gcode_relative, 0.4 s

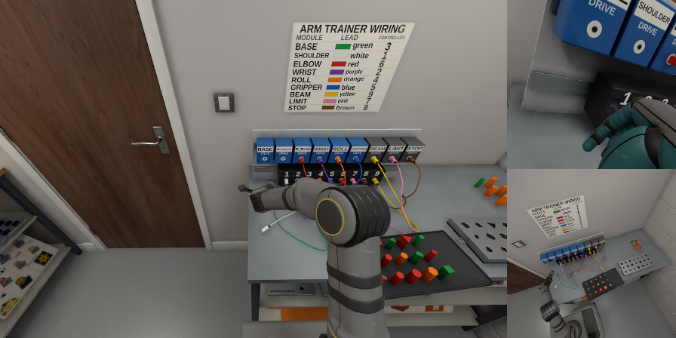R 597 113 72, 42 22 -88, 74 -64 19, 13, tips 13 21 104, 13 58 106, 5 37 62. Base. Camera 25 158 667, 77 -1 -63, -1 -100 0

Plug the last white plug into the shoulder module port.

G91 G1 X-53.1 Y14.0 Z3.0 A3.1 B8.5 C28.0 S13.4
